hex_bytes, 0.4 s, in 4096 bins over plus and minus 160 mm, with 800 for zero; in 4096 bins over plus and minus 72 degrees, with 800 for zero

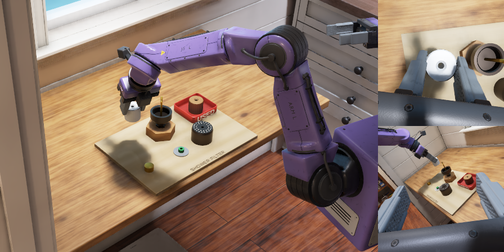R 445 806 1513, -98 10 -14, -11 26 96, 94. L -96 952 1343, -19 90 39, 90 0 44, 39. Base. Camera 1095, 3 60 80, 100 -5 0

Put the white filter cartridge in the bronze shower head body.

800800800800800800000981B6E6AA800800800AC3800800800
